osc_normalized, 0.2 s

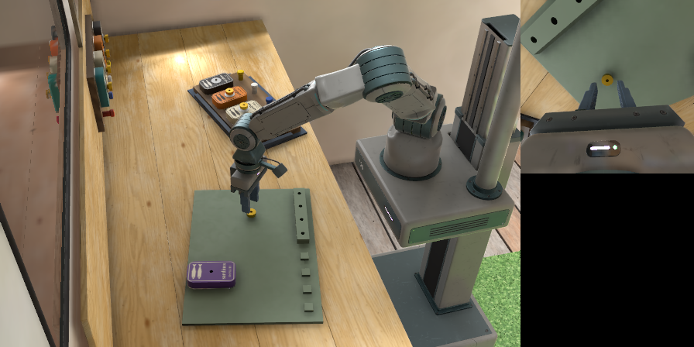R 525 46 54, 0 1 -100, 64 77 0, 37. Base. Camera 767 1180 1174, -17 -73 -66, -97 24 -1

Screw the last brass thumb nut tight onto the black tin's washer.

[0.001, -0.004, -0.120, 0.000, 0.000, 0.000, 0.34, 0.000, 0.000, 0.000]
